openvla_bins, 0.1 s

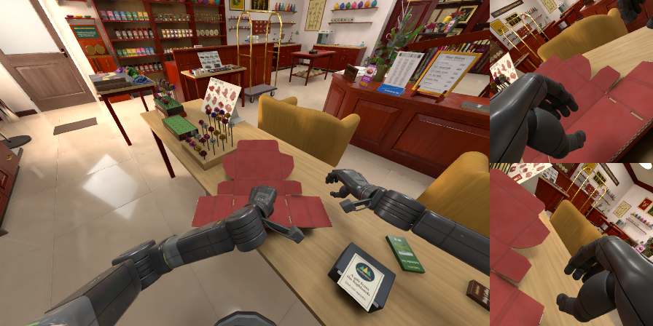R 314 88 593, -8 39 92, -8 -92 38, 29, tips 15 25 124, 21 68 125, 4 69 125, -12 70 122, -27 72 109. L 84 145 547, 19 49 85, -30 85 -43, 29, tips 15 -25 124, 21 -69 125, 4 -69 125, -12 -69 121, -27 -71 110. Base. Head 2 38. Camera 1399, 0 -77 -64

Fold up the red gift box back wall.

112 136 122 126 121 131 77 128 128 128 128 128 128 128 128 128 128 128 128 128 128 128 116 137 125 125 134 115 77 128 128 128 128 128 128 128 128 128 128 128 128 128 128 128 128 128 128 128 128
